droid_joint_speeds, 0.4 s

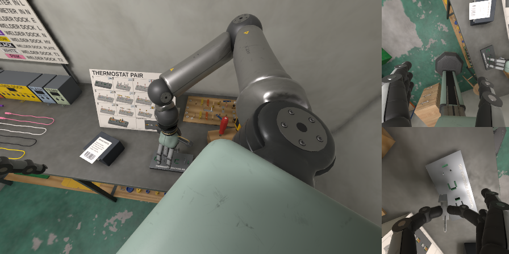R joints 101 59 -121 132 -70 -11 57, 370 -278 82, 1 -1 -100, -22 98 -1, 7, tips 0 -14 129, 23 77 145, 0 10 131, -23 78 145. L joints 146 28 -110 120 -71 46 -89, 399 102 403, 0 0 -100, 0 -100 0, 126, tips 0 76 145, 23 -74 147, 0 -74 147, -23 -74 147. Torso joints 777. Base. Head -52 52. Camera 101 -60 677, 38 -48 -79, -79 -62 0

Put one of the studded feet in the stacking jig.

[-0.06, -0.47, 0.01, -0.21, 0.13, 0.03, -0.41, 1.00, 0.000, 0.000, 0.000, 0.000, 0.000, 0.000, 0.000, 0.000, 0.000, 0.000, 0.000, 0.000, 0.01, 0.00, 0.00, -0.01, -0.01, 0.01, 0.00, 0.00, 0.000, 0.000, 0.000, 0.000, 0.000, 0.000, 0.000, 0.000, 0.000, 0.000, 0.000, 0.000, -0.004, 0.000, 0.000, 0.000, 0.00, 0.00]
